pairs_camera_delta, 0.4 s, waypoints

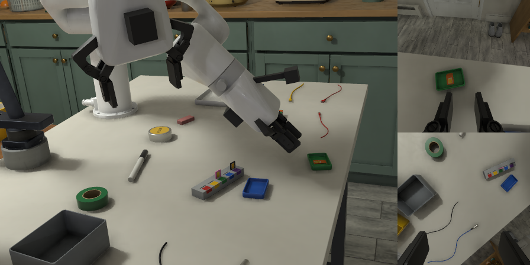R -79 -65 699, 12 86 49, 90 -30 31, 89. L 172 6 956, 73 68 12, -23 41 -88, 30. Camera 1276, -7 -92 -38

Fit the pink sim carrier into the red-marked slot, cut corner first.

R: position x=+0 y=+0 z=+0 | L: position x=-127 y=+23 z=-33 rotation rx=+6.6 ry=+18.7 rz=+20.5
